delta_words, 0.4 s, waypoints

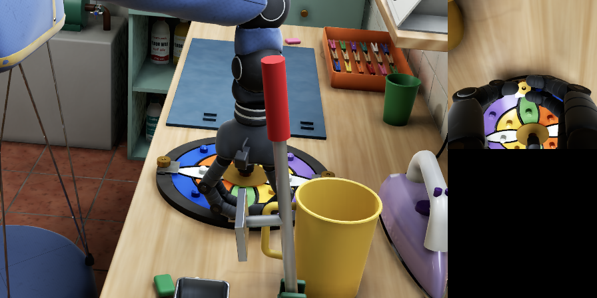R 77 658 1036, 0 100 0, -96 0 28, 11, tips 0 -18 158, 15 15 159, -15 16 159. Base. Camera 1522, 3 46 89, 100 -7 0

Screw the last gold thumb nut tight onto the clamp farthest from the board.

R left 3 near 1 cw 46 close 11t500509496i500494497m500494497 B500500500
